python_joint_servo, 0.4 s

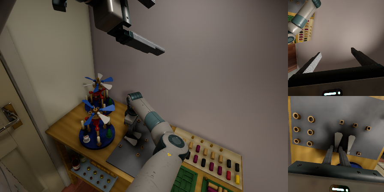R joints 71 0 -88 65 -108 84 141, 647 86 840, 0 0 -100, -97 -25 0, 24. L joints 135 18 -76 117 77 -94 46, 518 -38 1504, 87 -20 -44, 46 64 61, 128. Torso joints 766. Base. Camera 163 -259 1610, 66 40 -63, 60 -79 12
right.servo_j([1.248, 0.000, -1.534, 1.137, -1.882, 1.465, 2.462])
right.gripper.move(0.024)
left.servo_j([2.360, 0.311, -1.322, 2.043, 1.343, -1.635, 0.810])
left.gripper.move(0.128)
torso.move(0.766)
base.move(0.000, 0.000, 0.000)

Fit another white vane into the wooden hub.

right.servo_j([1.248, 0.004, -1.533, 1.141, -1.881, 1.467, 2.462])
right.gripper.move(0.000)
